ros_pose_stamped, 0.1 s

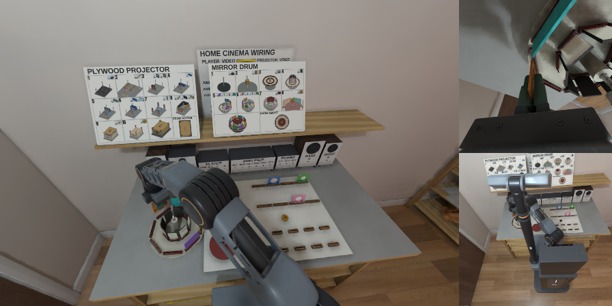R 473 401 127, -5 5 -100, -72 -69 0, 2. Base. Head -6 39. Camera 25 158 740, 77 -8 -63, -10 -100 0
pose: {position: {x: 0.4730, y: 0.4011, z: 0.1267}, orientation: {x: -0.920, y: 0.391, z: 0.031, w: 0.015}}
gripper: {position: 0.0022}
base: {forward: 0.0000, left: 0.0000, turn_left: 0.000}
head: {pan: -0.100, tilt: 0.682}

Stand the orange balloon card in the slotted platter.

pose: {position: {x: 0.4738, y: 0.4003, z: 0.1224}, orientation: {x: -0.920, y: 0.391, z: 0.031, w: 0.015}}
gripper: {position: 0.0002}
base: {forward: 0.0002, left: 0.0000, turn_left: 0.000}
